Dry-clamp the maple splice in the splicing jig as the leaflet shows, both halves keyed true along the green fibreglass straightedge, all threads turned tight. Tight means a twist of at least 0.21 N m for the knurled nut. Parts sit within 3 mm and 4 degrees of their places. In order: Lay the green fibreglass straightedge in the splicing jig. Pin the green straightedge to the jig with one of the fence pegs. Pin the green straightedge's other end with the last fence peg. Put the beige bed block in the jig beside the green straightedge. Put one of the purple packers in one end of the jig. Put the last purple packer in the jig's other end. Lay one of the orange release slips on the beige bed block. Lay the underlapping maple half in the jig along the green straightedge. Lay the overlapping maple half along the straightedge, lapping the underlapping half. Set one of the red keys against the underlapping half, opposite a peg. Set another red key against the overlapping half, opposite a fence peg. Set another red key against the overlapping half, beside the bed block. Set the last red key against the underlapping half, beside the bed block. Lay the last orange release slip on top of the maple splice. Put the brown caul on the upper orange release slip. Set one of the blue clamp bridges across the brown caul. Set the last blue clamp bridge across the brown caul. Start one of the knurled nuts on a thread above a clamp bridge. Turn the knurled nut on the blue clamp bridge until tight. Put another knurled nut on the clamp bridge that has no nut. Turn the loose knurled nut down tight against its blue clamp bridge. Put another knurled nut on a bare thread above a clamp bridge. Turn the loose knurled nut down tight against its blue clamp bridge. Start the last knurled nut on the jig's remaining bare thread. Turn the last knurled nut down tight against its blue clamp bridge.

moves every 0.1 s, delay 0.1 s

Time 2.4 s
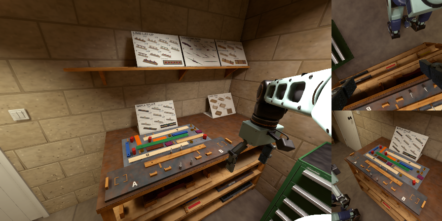C523 R576587326500600501403500478138e532509250

hold
B504498502
B514494508
B528488516
B541483523
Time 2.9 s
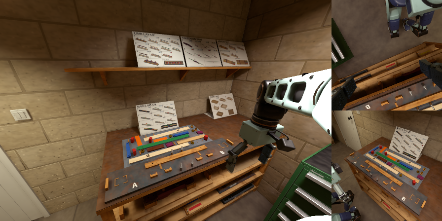C523 R576587326500600501403501478138e532509249

B549480528
B554479531
B553479531
B549480528
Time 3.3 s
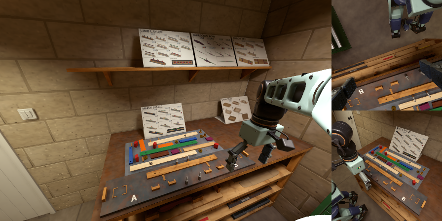C523 R576587326500600501403500478138e531509246

B541483524
B529488517
B516494510
hold
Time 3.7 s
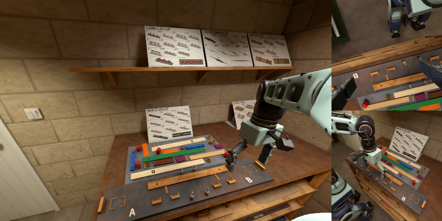C523 R576587326500600500403500478138e532509249

hold
hold
hold
hold
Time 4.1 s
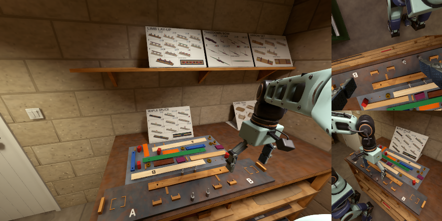C523 R576587326500600501403500478138e532509250

hold
R493504508500505499460
R486508518500510499460
R478513528501514498460
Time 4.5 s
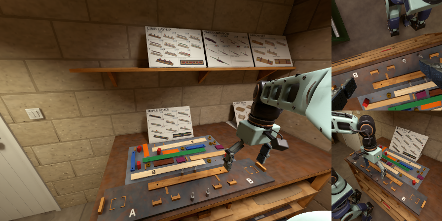C523 R574588329501600501402501483135e532509251

R474516535501518497460
R471517538501520497460
R470517539502520497460
R470518538503521497463
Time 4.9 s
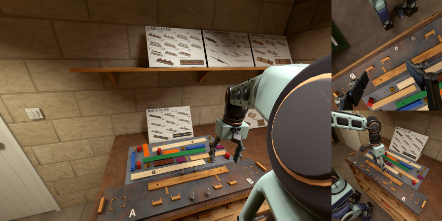C523 R562595344505600501401505510083e530509260

R470517538503521498500
R470517539504520498500
R470517539504520497500
R470517539504521497500
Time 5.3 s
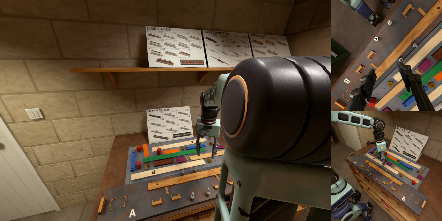C523 R549603361510599502409508541054e527509274

R470518539504521498500
R471518539504520498500
R470517539505520498500
R469517539505520498500
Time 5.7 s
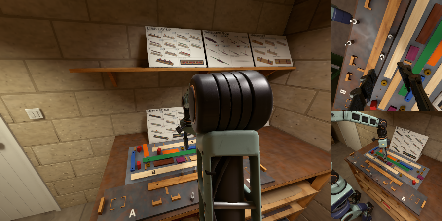C523 R536611378515599503427509567054e521513291

R470517539505521498500
R471517539506521498500
R471518539506520498500
R472517537506519498500
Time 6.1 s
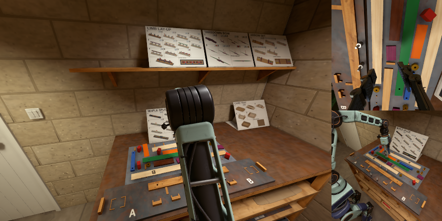C523 R523619395519598504452506587054e511522307

R473515535505518498500
R479512528505514498500
R486508520504510499500
R494503510
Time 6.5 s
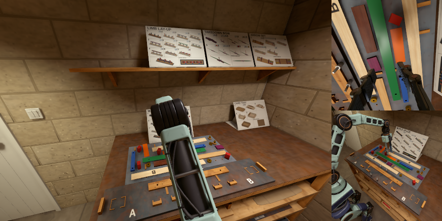C523 R512625409523597505475501597054e502534320

R498501503
hold
R500499500501500500500
hold
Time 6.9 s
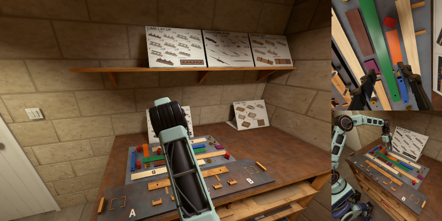C523 R511626411523597505477500597054e501536322

hold
hold
hold
R502508499
R505517498
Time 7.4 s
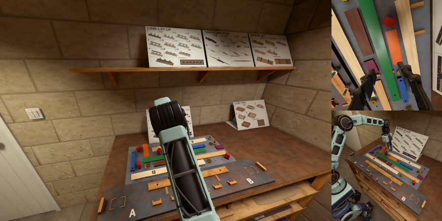C523 R511626411523597506477499597054e501536321

R507525497
R507526497
R506523497
R505518497
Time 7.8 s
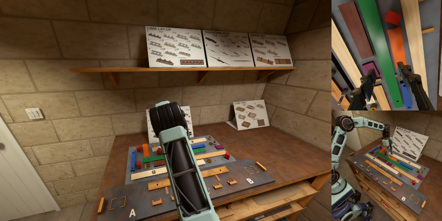C523 R514636409523597506477500597054e501537323

R503517499
R501518500
R500519500
R500519500
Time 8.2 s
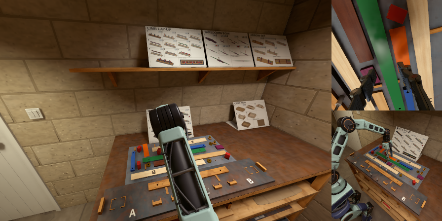C523 R515644409523597506477500597054e500539324

R500517499
R500513500
R500506500
hold
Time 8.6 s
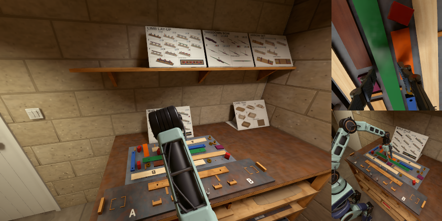C523 R515651409523597506477500597054e499542327

hold
R500500500501500500472
hold
hold
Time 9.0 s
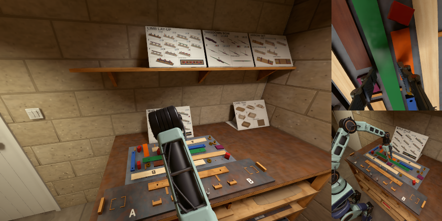C523 R515651409523597507477499597048e499542327

hold
hold
hold
R500498500
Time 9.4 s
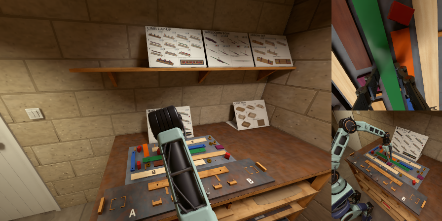C523 R515651409523597507477499597037e499542326

R500488500
R500476500
R501467496
R504464490
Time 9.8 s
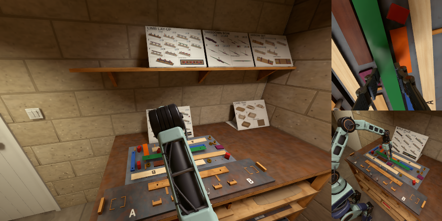C523 R515644409523597507477499597037e500540325

R509472478499500500500
R513484466
R517492457
R519495453
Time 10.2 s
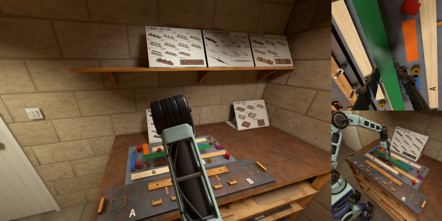C523 R519634397523597507477499597037e503530315

R519496451498500500500
R519497452
R519497452
R518499455
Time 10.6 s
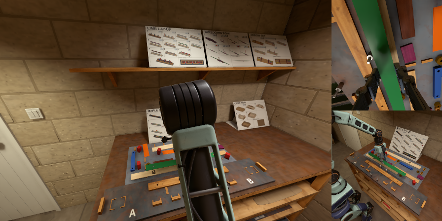C523 R528632376523597506477499597037e509519299

R513509465
R509520475
R506524486
R503522495
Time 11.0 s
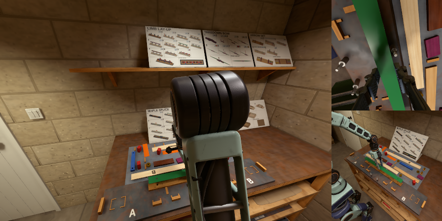C523 R533638362523597505477500597037e513514290

R500513499
hold
hold
hold
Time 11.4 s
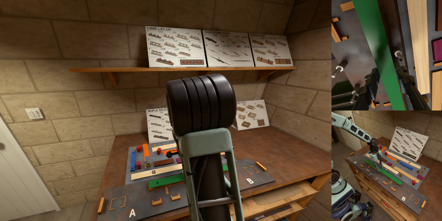C523 R533643361523597505477500597037e512515293

R499505503
R498511504
R498512503
R499509501
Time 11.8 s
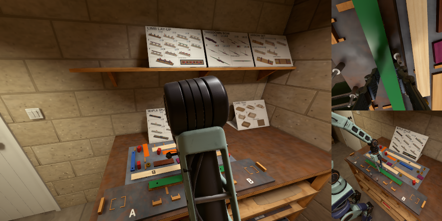C523 R533646362523597505477501597037e511516295

hold
hold
R500500500
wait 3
R500500499
hold
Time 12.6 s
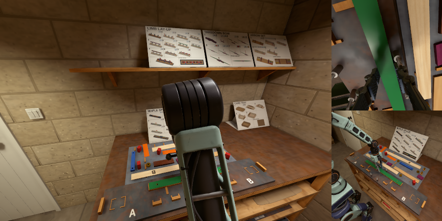C523 R533647363523597505477500597037e510517297

hold
hold
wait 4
R500501499e496497503
Re494494507
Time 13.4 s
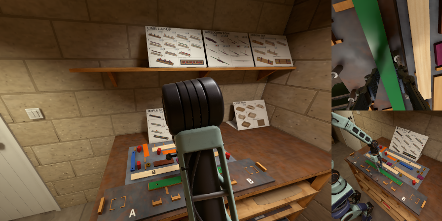C523 R533648362523597505477500597037e510517297

Re495491510
Re495490512
R500500499e495490512
Re496491511
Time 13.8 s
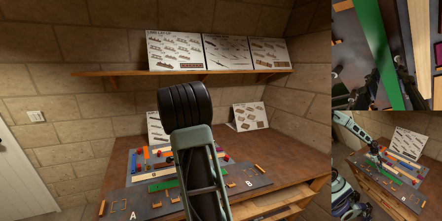C523 R533654363523597506477500597037e508520301

R500499499e497493508
Re498495505
hold
hold
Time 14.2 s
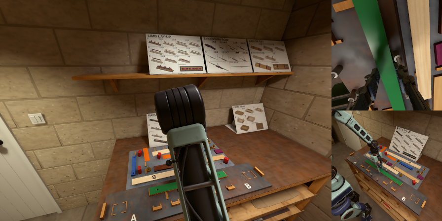C523 R533659362523597505477500597037e506522304

R500499499500500500511
R500499499500500499500
hold
hold
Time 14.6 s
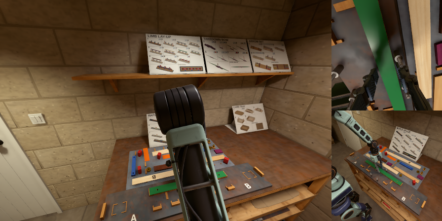C523 R533659362524597505477500597048e506522305

R500500501
R500493501
R500483501
R505472506500498500500
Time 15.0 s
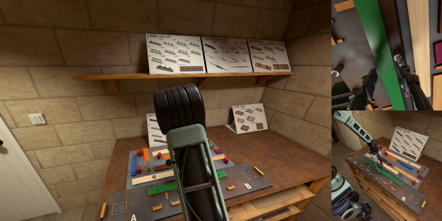C523 R533656362524597505477500597048e506521304

R513467514500496500500
R522473524500494500500
R529485533501492500500
R532495538501491500500
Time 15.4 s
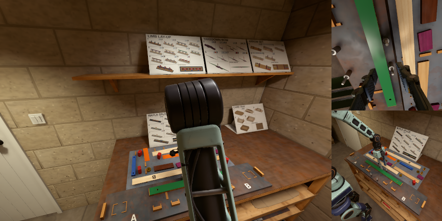C523 R540644370523597508470500595048e511518299

R534499539501491499500
R534500538501491499500
R534500539502490499500
R534500539502490499500
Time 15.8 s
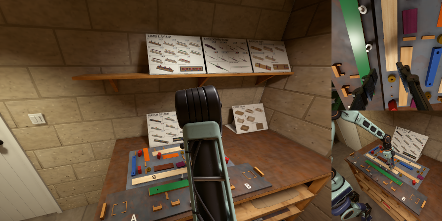C523 R555643387523597511457499590048e517523310

R534500539502490498500
R534500540502490498500
R533500539502490499500
R534499539503490499500
